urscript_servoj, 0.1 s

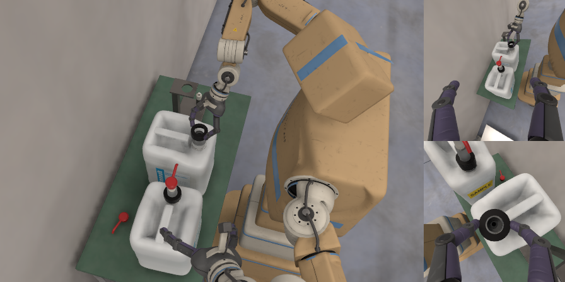R joints 103 25 -119 124 -40 -20 -147, 357 -77 962, 26 41 -88, 84 -54 0, 52, tips 0 -34 146, 0 35 146. L joints 76 115 -25 128 -65 58 162, 241 360 1277, 45 -62 -64, -89 -39 -25, 126, tips 0 75 146, 0 -74 147. Torso joints 561. Base. Camera 183 612 2072, 10 -51 -86, -97 -25 4
servoj([1.7977, 0.4438, -2.0725, 2.1681, -0.7045, -0.3561, -2.5632]) # right
rq_move(150) # right
set_thumb([0.000, -0.034, 0.146]) # right
set_index([0.000, 0.035, 0.146]) # right
servoj([1.3297, 2.0039, -0.4437, 2.2268, -1.1275, 1.0137, 2.8312]) # left
rq_move(0) # left
set_thumb([0.000, 0.075, 0.146]) # left
set_index([0.000, -0.074, 0.147]) # left
set_torso([0.561])
set_base([0.000, 0.000, 0.0000])

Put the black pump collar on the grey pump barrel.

servoj([1.7437, 0.4417, -2.0902, 2.1423, -0.6753, -0.3934, -2.6112]) # right
rq_move(180) # right
set_thumb([0.000, -0.022, 0.144]) # right
set_index([0.000, 0.017, 0.143]) # right
servoj([1.3303, 2.0045, -0.4448, 2.2265, -1.1275, 1.0143, 2.8304]) # left
set_base([0.000, 0.000, -0.0001])
